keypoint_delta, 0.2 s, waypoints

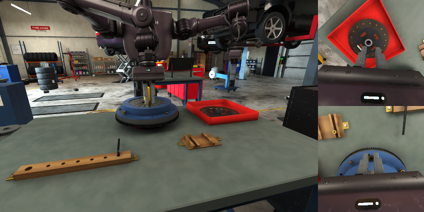R -36 146 543, 5 97 -22, -98 0 -22, 11. L 350 89 740, 0 100 0, -45 0 -89, 20. Base. Camera 1135, 0 29 96, 100 1 0

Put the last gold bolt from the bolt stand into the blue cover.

R508518509489500499511500504 L499500499 B500500500
